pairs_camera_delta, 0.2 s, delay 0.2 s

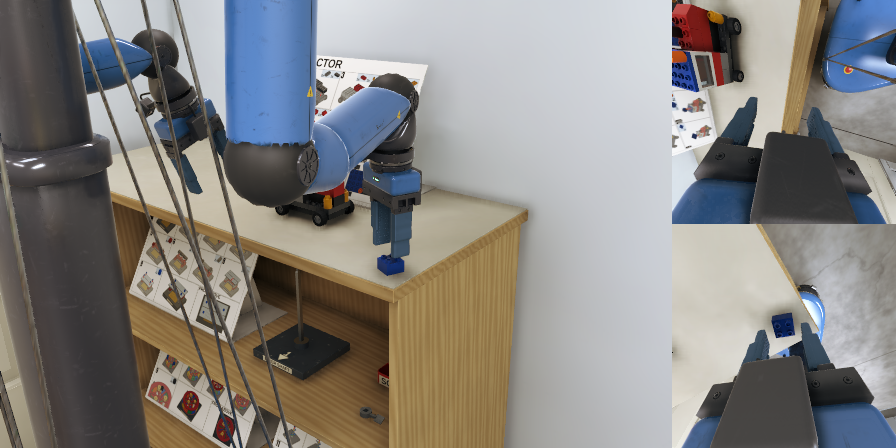R 85 29 1051, 3 93 36, 43 32 -85, 47. L -215 -88 1168, 31 80 52, -65 57 -50, 73. Base. Camera 458, -3 -93 -36

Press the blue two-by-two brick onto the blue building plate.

R: position x=+1 y=+9 z=+4 rotation rx=+0.0 ry=+0.0 rz=-0.1 | L: position x=+0 y=+0 z=+0 | base forward=+0 left=+0 turn_left=+0.0
